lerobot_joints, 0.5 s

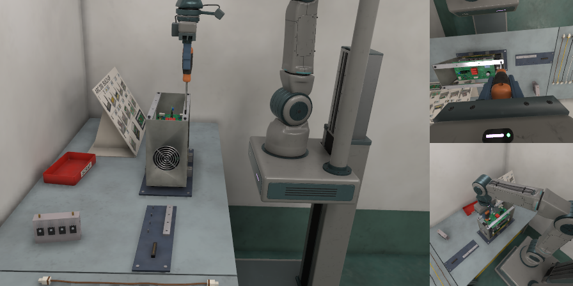R joints -14 -3 3 101 0 82 -163, 411 111 421, 0 0 -100, 0 100 0, 31. Torso joints 505. Base. Camera 388 1250 639, -6 -92 -38, -100 4 6
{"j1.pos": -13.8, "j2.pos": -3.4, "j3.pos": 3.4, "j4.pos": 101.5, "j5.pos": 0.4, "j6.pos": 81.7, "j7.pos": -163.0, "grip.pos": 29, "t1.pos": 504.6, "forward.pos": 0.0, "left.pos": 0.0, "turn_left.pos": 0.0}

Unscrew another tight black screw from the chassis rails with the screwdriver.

{"j1.pos": -12.5, "j2.pos": -3.5, "j3.pos": 4.7, "j4.pos": 100.8, "j5.pos": 0.4, "j6.pos": 82.6, "j7.pos": -125.4, "grip.pos": 20, "t1.pos": 504.7, "forward.pos": 0.0, "left.pos": 0.0, "turn_left.pos": 0.0}
